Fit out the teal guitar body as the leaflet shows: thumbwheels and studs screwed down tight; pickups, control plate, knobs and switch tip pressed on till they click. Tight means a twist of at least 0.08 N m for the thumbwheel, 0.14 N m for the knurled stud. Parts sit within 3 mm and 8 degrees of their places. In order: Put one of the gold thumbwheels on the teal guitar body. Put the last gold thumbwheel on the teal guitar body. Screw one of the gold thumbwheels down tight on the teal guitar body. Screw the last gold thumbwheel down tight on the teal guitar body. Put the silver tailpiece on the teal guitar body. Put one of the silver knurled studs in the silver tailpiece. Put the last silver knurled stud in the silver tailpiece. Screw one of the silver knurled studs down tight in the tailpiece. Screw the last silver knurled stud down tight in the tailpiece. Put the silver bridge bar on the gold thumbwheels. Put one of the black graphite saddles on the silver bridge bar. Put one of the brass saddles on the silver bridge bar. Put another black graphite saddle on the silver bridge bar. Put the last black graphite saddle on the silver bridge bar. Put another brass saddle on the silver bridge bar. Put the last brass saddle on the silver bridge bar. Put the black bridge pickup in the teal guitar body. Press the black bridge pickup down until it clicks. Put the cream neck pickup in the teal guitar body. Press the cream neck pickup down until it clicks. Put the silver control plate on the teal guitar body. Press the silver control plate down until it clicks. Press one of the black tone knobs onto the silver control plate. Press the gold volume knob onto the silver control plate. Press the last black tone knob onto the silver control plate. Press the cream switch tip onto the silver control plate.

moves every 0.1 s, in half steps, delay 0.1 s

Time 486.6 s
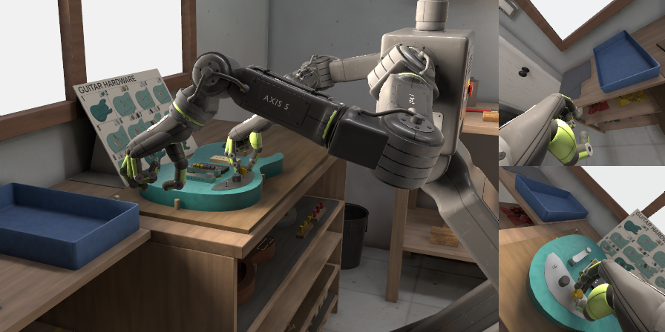C517 R496602585498600499400498506012t514533624i524560626m507560626r490543556l478542551e549552657 L459575466499600501600501498011t517472606i517435608m507456574r490460566l479461559e552549439

R504498503
hold
Rt504520493i497487495m499490495
hold
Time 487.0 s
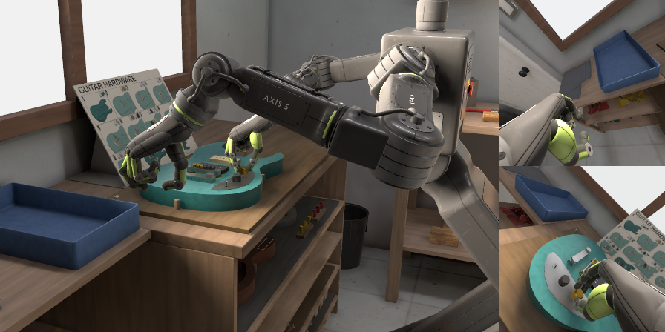C517 R496602585498600499400498506012t514533624i524560626m507560626r490543556l478542551e549553657 L459575466499600501600501498011t517472606i517435608m507456574r490460566l479461559e552549439

R502500500
R502506500
R504510501
R504510501
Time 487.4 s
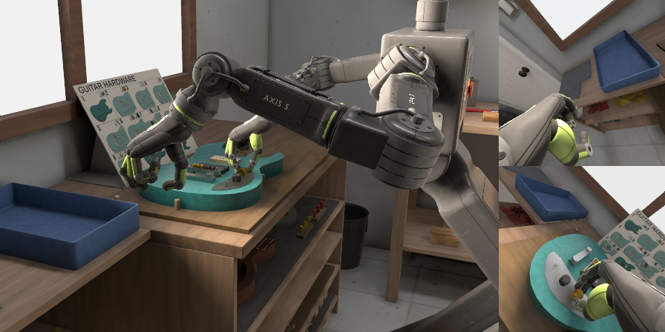C517 R496604585498600499400498506012t515532624i524560626m507560625r490543556l478542551e549553657 L459575466499600501600501498011t517472606i517435608m507456574r490460566l479461559e552549439

R502508500
R504508501
R504508501
hold
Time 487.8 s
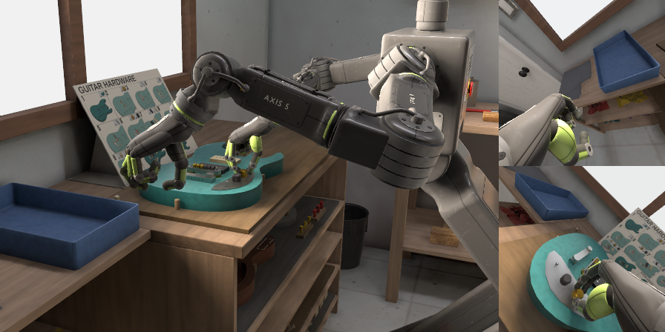C517 R496605585497600499400497506012t515532624i524560626m507559625r490543556l478542551e549554657 L459575466499600501600501498011t517472606i517435608m507456574r490460566l479461559e552549439

hold
R504502501
R504498501
R504496501
R504494501
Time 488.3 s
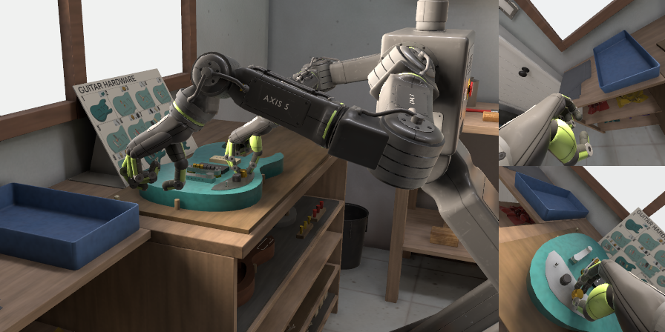C517 R496604585498600499400498506012t515532624i524560626m507560625r490543556l478542551e549554657 L459575466499600501600501498011t517472606i517435608m507456574r490460566l479461559e552549439

R504494501
R504494501
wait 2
R504496501t502511497i499493497m500495498
Rt499500500i500499500m500499500
Rt500498500i500502500m500502500
R502498500t500496500i499504500m500504500
Rt500493500i500508499m500507499r500499502l500499501
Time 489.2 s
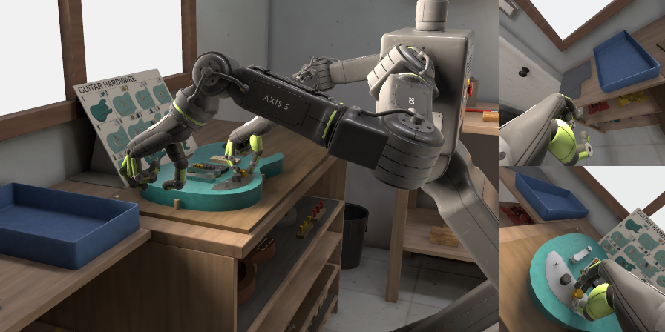C517 R496604585498600499400498506017t515531624i524562626m507562626r490543556l478542551e549554657 L459575466499600501600501498011t517472606i517435608m507456574r490460566l479461559e552549439

Ri499507499m500507499r500496504l501497503
Rt500497500i500504500m500505500r500499505l501498505
R502496502m500501500r500499503
R504486503r500500506l500500502
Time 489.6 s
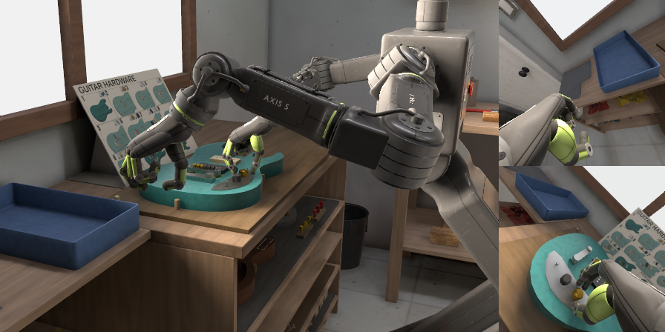C517 R496604585498600499400498506029t515525624i524569625m507569625r490541560l479539555e549554657 L459575466499600501600501498011t517472606i517435608m507456574r490460566l479461559e552549439

R504472503i500499500l500500502
R502462500r500499505e492474499
R502460500
R502468500l500500502
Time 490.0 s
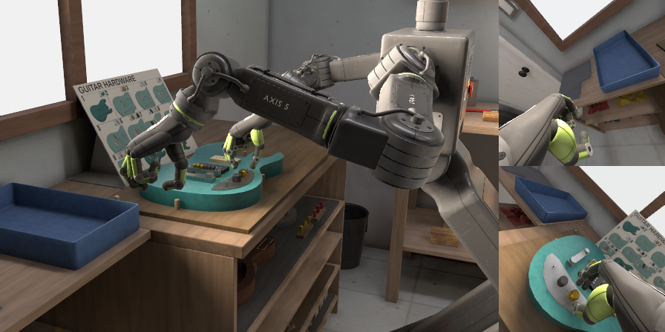C517 R496598585498600499400498506028t515525624i524568625m507568625r490540565l479539557e548550657 L459575466499600501600501498011t517472606i517435608m507456574r490460566l479461559e552549439

R502480500
R502490502
Rl500500501
hold
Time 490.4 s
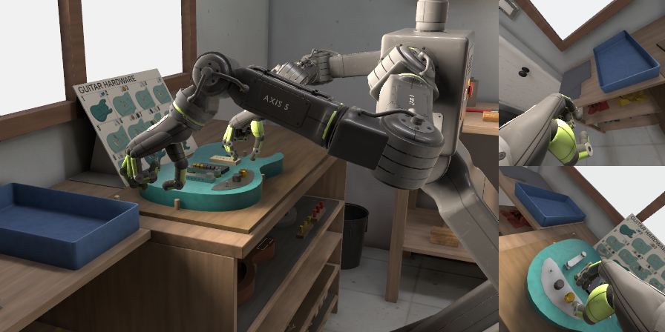C517 R496595585498600499400498506028t515525624i524568625m507568625r490540566l478539559e548548657 L459575466499600501600501498011t517472606i517435608m507456574r490460566l479461559e552549439

R502498500
B500500501
B500501507
B501502518
B501503532
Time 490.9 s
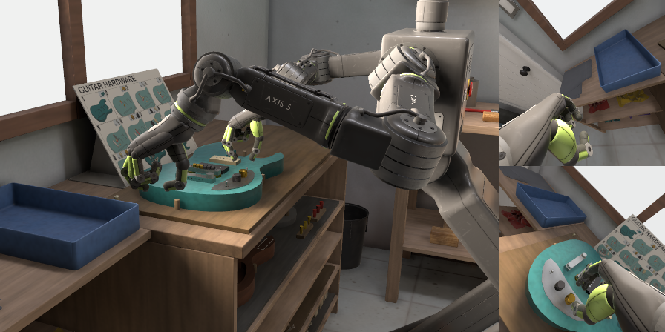C517 R495595583498600499400498504028t515525624i524568625m507568625r490540566l478539559e545548656 L461575463499600501600501500011t517472606i517435608m507456574r490460566l479461559e555549437

B501505544
B502506555
B502507563
B502508570
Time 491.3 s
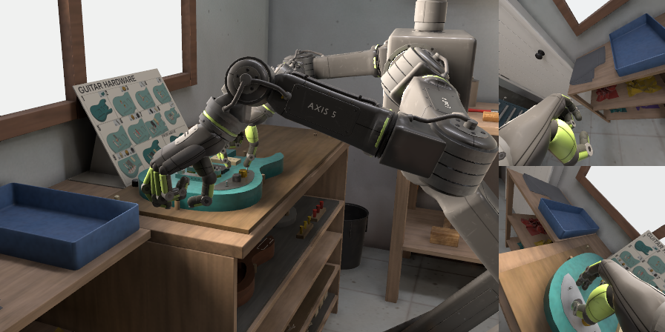C517 R491595563498600499401498488028t515525624i524568625m507568625r490540566l478539559e529548644 L477575440499600501599501516011t517472606i517435608m507456574r490460566l479461559e573549430

B502508574
B502508576
B502508575
B502508572
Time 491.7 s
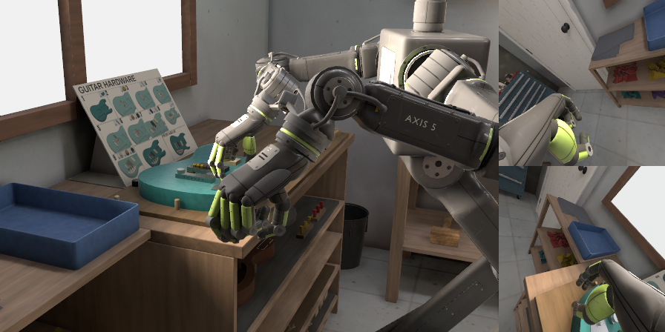C517 R491595536498600499406498466028t515525624i524568625m507568625r490540566l478539559e511548623 L505575412499600501593501538011t517472606i517435608m507456574r490460566l479461559e601549424

B502507567
B501507559
B501506549
B501504537
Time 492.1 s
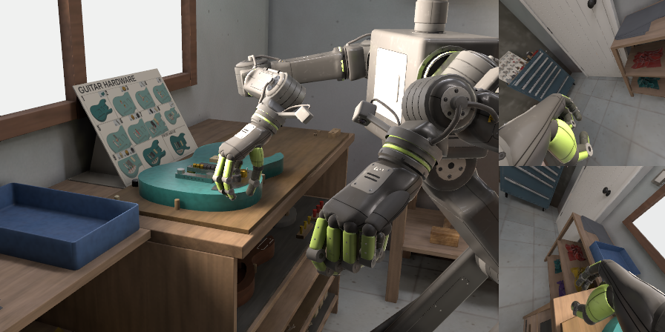C517 R496595514498600498414498450028t515525624i524568625m507568625r490540566l478539559e499548603 L532575395499600500584501554011t517472606i517435608m507456574r490460566l479461559e624549424

B501502524
B500501511
hold
hold
